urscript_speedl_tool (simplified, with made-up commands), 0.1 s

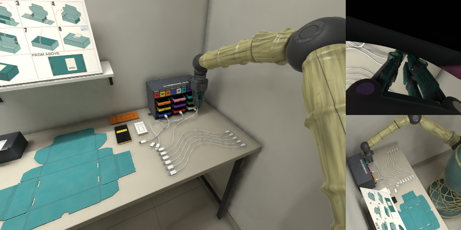R 145 444 783, 1 100 -2, 91 0 42, 12. Base. Camera 532, 0 56 83, 100 0 0

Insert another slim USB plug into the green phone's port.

speedl(in_tool([0.000, 0.000, 0.000, 0.00, 0.00, 0.00]), a=5)
rq_move(194)
set_base([0.000, 0.000, 0.00])
